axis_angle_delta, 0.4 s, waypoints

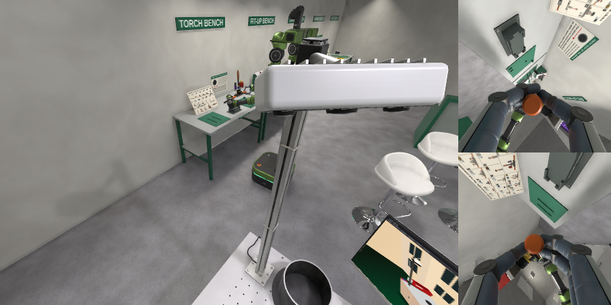R 606 -143 1051, 37 86 -34, -66 -2 -75, 14, tips 0 -17 145, 12 15 146, -12 14 145. L 606 142 1051, 38 -87 -33, 65 0 76, 4, tips 0 12 143, 12 0 143, -12 -19 144. Base. Camera -672 1916 1866, 48 -65 -59, -80 -60 1

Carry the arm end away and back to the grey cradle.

right position: -0.1 0.2 0.2; rotation: 0.86 0.51 0.02 0.1; gripper: 0.0; thumb: 0.0 2.6 -1.2; index: 0.0 -3.3 -2.0; middle: 0.0 -2.1 -1.0
left position: 0.0 0.3 0.2; rotation: -0.78 -0.22 0.58 0.4; gripper: 0.0; thumb: 0.0 -2.0 -1.0; index: 0.0 0.1 -0.1; middle: 0.0 3.6 -2.0
base: 0.0 -4.3 -3.7
